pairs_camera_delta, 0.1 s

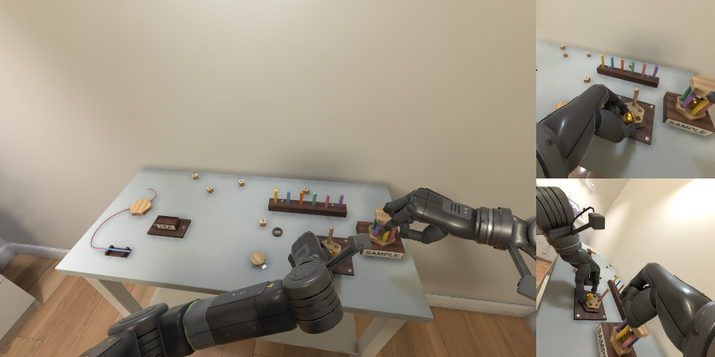R 235 98 480, -47 42 77, -69 -72 -3, 0, tips 21 44 80, 17 46 124, 6 44 74, -9 33 67, -22 38 60. L 138 176 551, 58 40 71, 46 56 -69, 12, tips 14 -27 125, 15 -66 126, 6 -43 69, -10 -41 61, -21 -40 56. Base. Head 8 31. Camera 525, -2 -77 -64

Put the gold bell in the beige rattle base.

R: position x=+0 y=+3 z=+1 thumb thumb_x=+0 thumb_y=+0 thumb_z=+0 index index_x=+0 index_y=+0 index_z=+0 middle middle_x=+0 middle_y=+0 middle_z=+1 ring ring_x=-1 ring_y=+0 ring_z=+0 little little_x=+0 little_y=+0 little_z=+0 | L: position x=+0 y=-1 z=-1 grip=+3 thumb thumb_x=+1 thumb_y=+2 thumb_z=+0 index index_x=+0 index_y=-3 index_z=+0 middle middle_x=+0 middle_y=+0 middle_z=+0 ring ring_x=+0 ring_y=+0 ring_z=+0 little little_x=-1 little_y=+0 little_z=+1 | base forward=+0 left=+0 turn_left=+0.0
